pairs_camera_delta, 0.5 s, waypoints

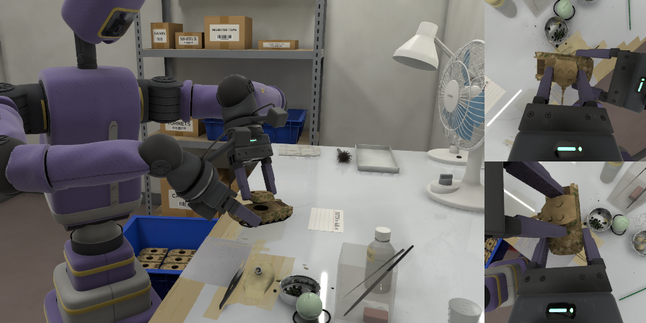R 4 85 697, 68 52 51, 46 25 -85, 50. L 27 49 708, 22 96 -19, -90 13 -43, 37. Camera 397, 0 -96 -28

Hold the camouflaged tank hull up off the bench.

R: position x=+0 y=+0 z=+0 grip=-5 | L: position x=+3 y=+11 z=-2 rotation rx=-0.4 ry=+0.0 rz=-0.2 grip=-4
